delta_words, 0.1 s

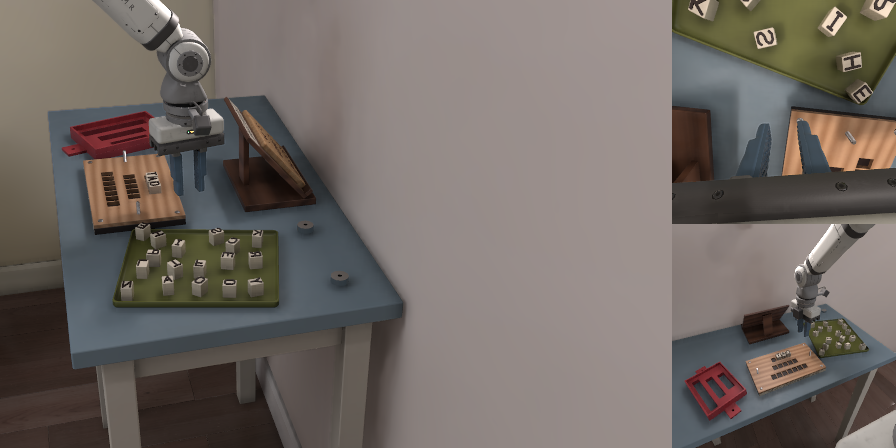R -214 664 1279, 0 100 1, -87 0 -50, 26. Base. Camera 1596, 2 49 87, 100 -5 0

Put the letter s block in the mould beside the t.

R right 32 down 4 near 41 ccw 4
